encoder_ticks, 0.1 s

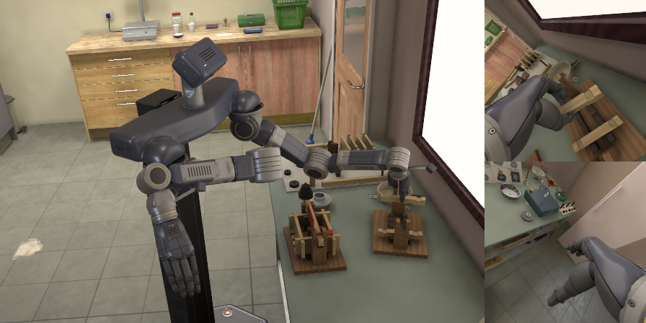R joints -11 106 65 121 -80 -97 -78, 322 -440 1151, 0 0 -100, 85 -53 0, 96, tips 15 -12 123, 21 106 124, 4 106 125, -13 107 122, -28 104 102. L joints 24 60 -33 51 -9 -108 95, 594 420 949, 5 1 -100, 23 -97 0, 16, tips 15 -31 124, 24 -61 125, 7 -62 125, -10 -42 56, -22 -42 51. Torso joints 608. Base. Camera 943 -1065 1908, -50 72 -48, 84 54 -7
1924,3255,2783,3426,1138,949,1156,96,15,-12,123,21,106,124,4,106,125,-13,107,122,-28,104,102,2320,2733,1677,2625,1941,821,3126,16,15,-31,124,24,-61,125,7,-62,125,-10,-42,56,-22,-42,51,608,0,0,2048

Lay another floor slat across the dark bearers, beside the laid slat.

1923,3256,2783,3426,1138,949,1156,96,15,-12,123,21,106,124,4,106,125,-13,107,122,-28,104,102,2260,2739,1695,2501,1937,853,3210,1,17,-50,117,22,-51,121,6,-52,121,-10,-42,56,-21,-42,51,608,0,0,2048
